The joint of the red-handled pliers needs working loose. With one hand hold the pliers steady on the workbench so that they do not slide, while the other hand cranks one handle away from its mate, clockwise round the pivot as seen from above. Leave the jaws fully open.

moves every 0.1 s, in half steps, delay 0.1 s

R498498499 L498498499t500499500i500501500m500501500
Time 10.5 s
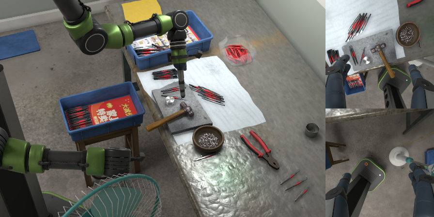C547 R465824474510599509533505406126t500425646i512574647m488574647e380755452 L514826592512599498500498400126t500575645i512426647m488426647e435752567

R508494502499500497500 L501498498501508498500t500491500i500509500m500509500
R525486509497502494500 L507498499505520496500t500488500i500512500m500512500
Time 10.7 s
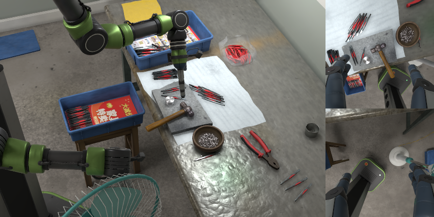C547 R465824474510599509533505406126t500425646i512574647m488574647e380755452 L514826592512599498500498400126t500574646i512427647m488427647e435752567

R543478518497502489500 L514498499506534494500t500489500i500511500m500511500
R556472523495504485500 L521498500509542492500t500489500i500511500m500511500
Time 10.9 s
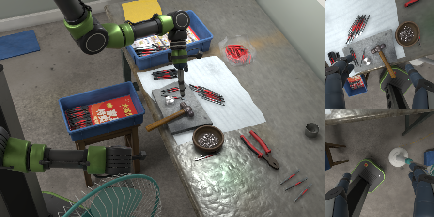C547 R468823475512599507532503405126t500425646i512574647m488574647e382754453 L516826592514599499491500400110t500564646i512437647m488437647e437751568

R568468527495504481500 L526498499509550492500t500489500i500511500m500511500
R574464528495504481500 L529498498513556489500t500489500i500511500m500511500
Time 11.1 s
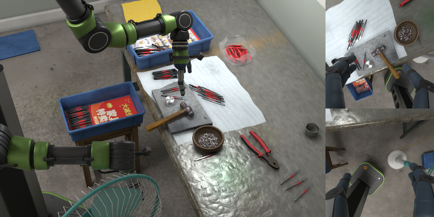C547 R474820477517598506531500405126t500425646i512574647m488574647e384754453 L518826592516599500478503403098t500558646i512443647m488443647e440750568

R579460531494504478500 L532496497515564490500t500489500i500511500m500511500
R585456532495506476500 L533494498518568489500t500489500i500511500m500511500
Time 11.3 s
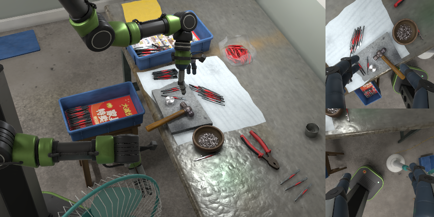C547 R479818479521598504530498405126t500425646i512574647m488574647e386754454 L520826592518598500466506406088t500553646i512448647m488448647e441750569

R587454533494506474500 L537490496519574490500t500489500i500511500m500511500
R589452534494506474500 L540486495522576490500t500489500i500511500m500511500
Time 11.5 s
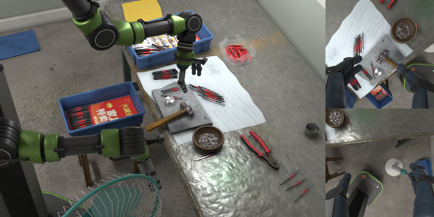C547 R488814482529596502528493404126t500425646i512574647m488574647e391752455 L524826592522598501444514419072t500545646i512456647m488456647e446748569

R589450534493506473500 L544482491524580491500t500489500i500512500m500512500
R586450535494506471500 L547478490526584492500t500488500i500512500m500512500
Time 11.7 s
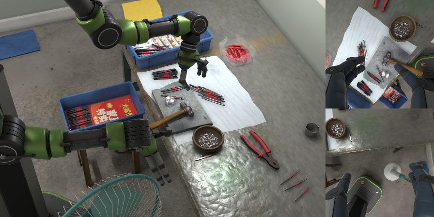C547 R494811485535594500526490404126t500425646i512574647m488574647e393751456 L527825592525597502431519430062t500540646i512461647m488461647e447747569

R581448535494506469500 L551470488529588494500t500488500i500512500m500512500
R579446536496506470500 L553462484531590494500t500488500i500512500m500512500
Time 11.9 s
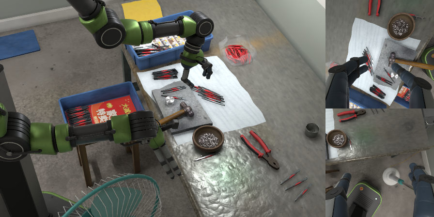C547 R504806488544590497523485404126t500425646i512574647m488574647e398749459 L532823591528596503414527456045t500531646i512469647m488469647e452745567

R574446535497506468500 L556454479532590497500t500490497i500508498m500508498
R571446533499506469500 L559446476533592498500t500496500i500504500m500504500
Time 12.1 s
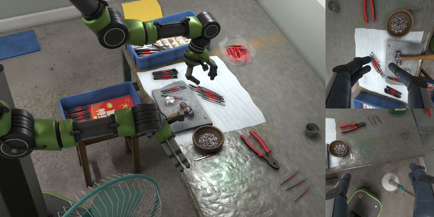C547 R509802491549587495521483404126t500425646i512574647m488574647e399749459 L536820590530595504408530476035t500526646i512475647m488475647e454745566

R566446533499506469500 L563438474534594501500t500492497i500506498m500506498
R564444534501506470500 L564428472533594503500t500484495i500513497m500513497
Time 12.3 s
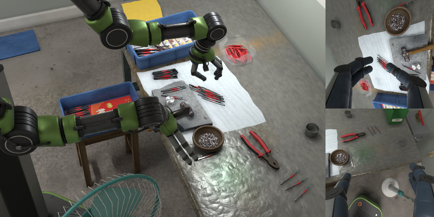C547 R515798493557582494517481403126t500425646i512574647m488574647e401748461 L541816588531595505405531504029t500523645i512477646m488477646e456744564

R561444535501506470500 L564422468533594507500t500496499i500503499m500503499
R560442536502506471500 L565416466532594509500t500505502i500497501m500497501
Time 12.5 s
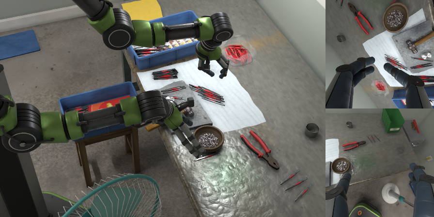C547 R522792497565576493513480403126t500425646i512574647m488574647e404746463 L548809586532595505412527539011t500513642i512485644m488485644e461741561

R558442535502506471500 L565412463532594513500t500510504
R558442535504504472500 L565408463529594514500
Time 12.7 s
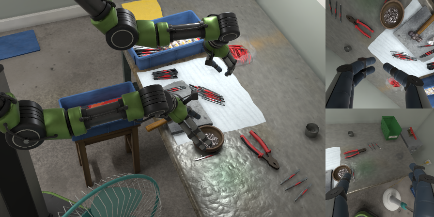C547 R528787500570571492510479403126t500425646i512574647m488574647e406745465 L554802583530595505425520563023t500520645i512480646m488480646e464739558

R557444537504504472500 L563406462526594519500i500498501m500498501
R556442539506504473500 L562406464523592520500
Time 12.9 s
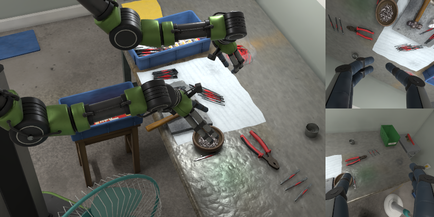C547 R533783503575565492507480402126t500425646i512574647m488574647e409743466 L559794580526596505445511582027t500522646i512479646m488479646e468737556

R556442539506504473500 L559408465519590523500
R557442542507502476500 L557412465517588523500
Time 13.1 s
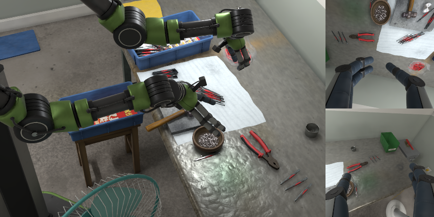C547 R538778507580560492504481402126t500425646i512574647m488574647e411741468 L565787577521598504468503595028t500522646i512478647m488478647e472734554

R555446541507502476500 L553416468513586526500
R556446539507502479500 L549422470508582526500
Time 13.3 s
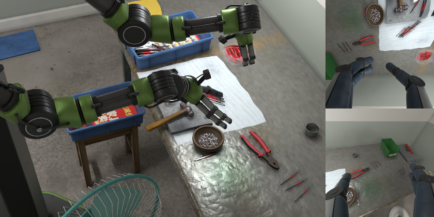C547 R542775509583556492503482402126t500425646i512574647m488574647e413740469 L568781575516599504486498599028t500522646i512478647m488478647e474732553

R554448538507502479500 L545428473506580526500
R553450537506502481500 L542434475501576526500
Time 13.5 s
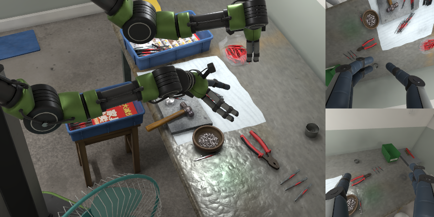C547 R548769513587549493501485401126t500425646i512574647m488574647e418736472 L573774572508600503515496599028t500522646i512478647m488478647e480726552

R549452535506502481500 L537440475498570524500
R546456533505502482500 L533444478496566523500
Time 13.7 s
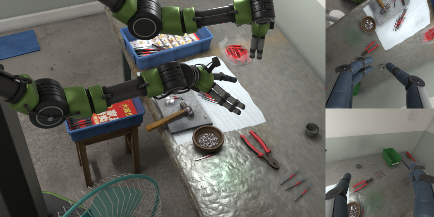C547 R553765517589545493499486401126t500425646i512574647m488574647e421732474 L577769570500600502536498593028t500522646i512478647m488478647e484722552

R542458531506500485500 L530450480494560522500
R539462529505500487500 L528454484494556519500
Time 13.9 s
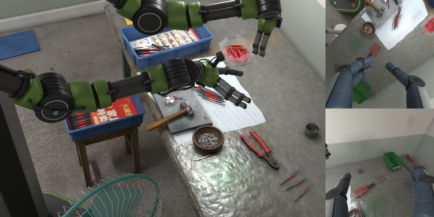C547 R556763519591542493498488401126t500425646i512574647m488574647e423731475 L579766568495600501549501587028t500522646i512478647m488478647e485719552

R534464526504500489500 L524460486492548518500
R529468521504500489500 L519464488491542516500
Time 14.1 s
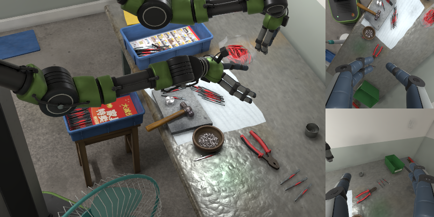C547 R561759522592538494498489401126t500425646i512574647m488574647e428725477 L582762567488599500564507576028t500522646i512478647m488478647e491712552

R519476515 L512472491494530510500
L506482494497518505500
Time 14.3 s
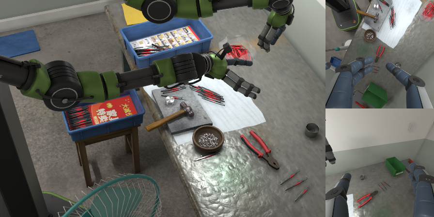C547 R563757523593535494498491400126t500425646i512574647m488574647e430722478 L584759566484599500572512569028t500522646i512478647m488478647e493708553

R499492502501500498500
hold
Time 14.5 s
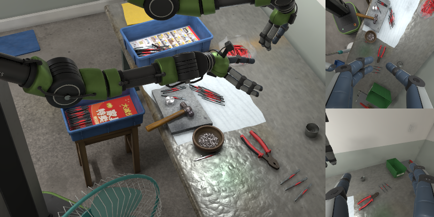C547 R564757524594535494498491400126t500425646i512574647m488574647e431721479 L585759566483599500574513566028t500522646i512478647m488478647e494706553

hold
hold
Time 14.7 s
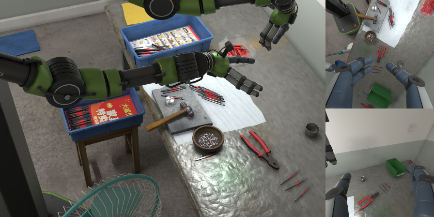C547 R564757524594535494497491400126t500425646i512574647m488574647e431721479 L584759566483599500574513566028t500522646i512478647m488478647e494706553

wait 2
R494494499 L492496498
R489492499 L489496499
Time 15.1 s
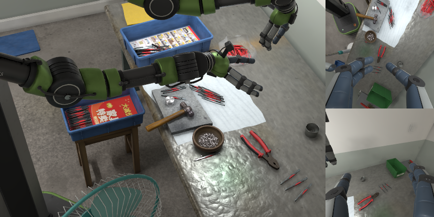C547 R564757524594535494497491400126t500425646i512574647m488574647e431721479 L584759566483599500574513566028t500522646i512478647m488478647e494706553

hold
hold
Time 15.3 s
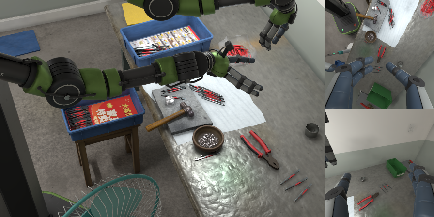C547 R564756524594535494497491400126t500425646i512574647m488574647e430721479 L584758566483599500574513566028t500522646i512478647m488478647e493707553

hold
hold
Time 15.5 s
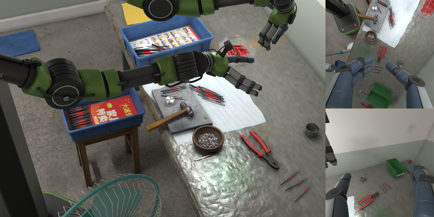C547 R563756524594535494497491400126t500425646i512574647m488574647e430722479 L584758566483599500574513566028t500522646i512478647m488478647e493708553

hold
L497496498
R494494499
Re504504500 Le506498501
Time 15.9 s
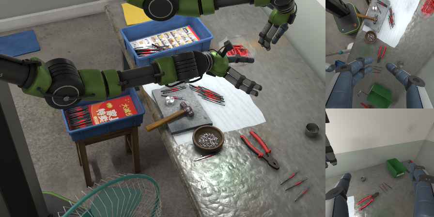C547 R563756524594535494497491400126t500425646i512574647m488574647e430722479 L584759566483599500574513566028t500522646i512478647m488478647e493707553

Re503512499 L494496499e506504501
Re503518499 Le506508501
